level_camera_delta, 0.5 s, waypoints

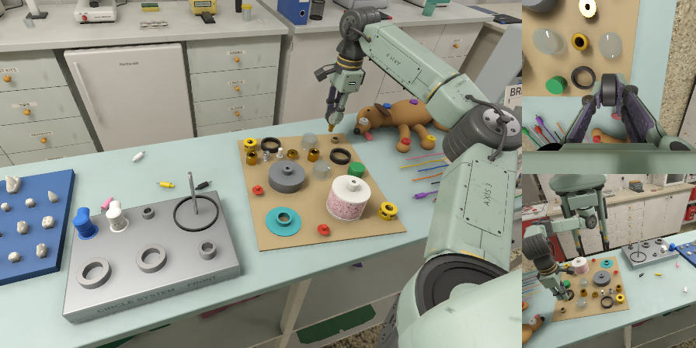R 238 441 717, 0 100 1, -19 -1 98, 19. Base. Camera 558, 4 69 72, 100 -5 0

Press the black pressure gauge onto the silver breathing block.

R338474384499494500491
